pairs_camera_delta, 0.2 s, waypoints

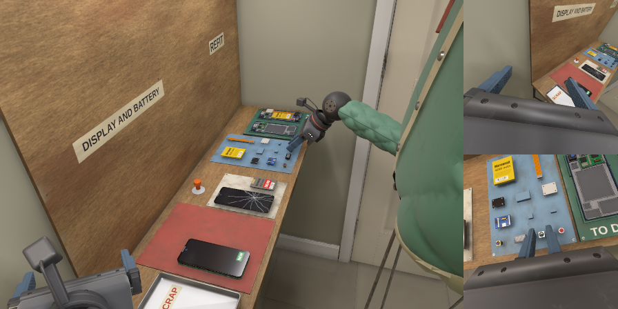R 202 -31 1201, -55 55 62, 34 -54 77, 21. L -206 157 483, -38 -12 92, 92 -15 36, 110. Base. Camera 665, -6 -83 -55

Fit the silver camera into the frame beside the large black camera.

R: position x=+0 y=+1 z=+0 grip=-12 | L: position x=+0 y=+0 z=+0 | base forward=+0 left=+0 turn_left=+0.0
